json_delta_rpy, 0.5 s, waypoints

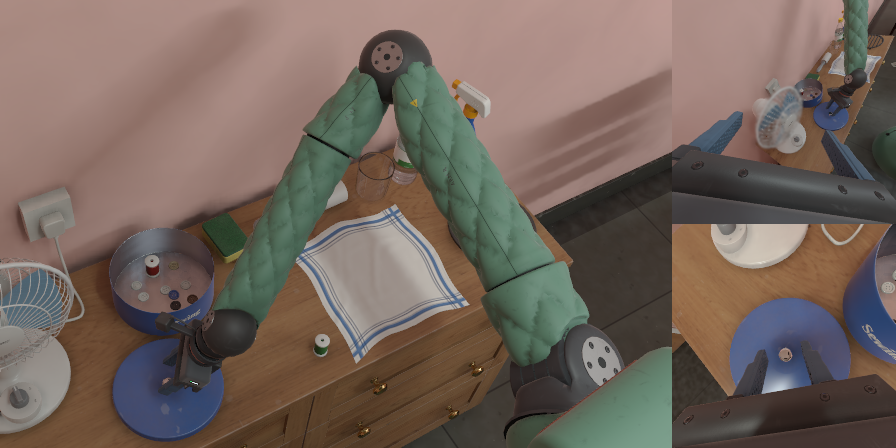R 692 -241 60, 49 10 -87, 21 -98 0, 47. L 889 31 528, 3 -82 -57, -86 27 -43, 110. Camera 404 420 1476, 5 -61 -79, -96 -23 12

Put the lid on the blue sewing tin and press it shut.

{"right": {"position": {"x": 0.4, "y": -0.8, "z": -26.9}, "rotation": {"roll": 0.5, "pitch": 0.4, "yaw": 0.0}}, "left": {"position": {"x": 0.5, "y": -0.3, "z": -0.4}, "rotation": {"roll": 0.0, "pitch": 0.1, "yaw": 0.0}}}
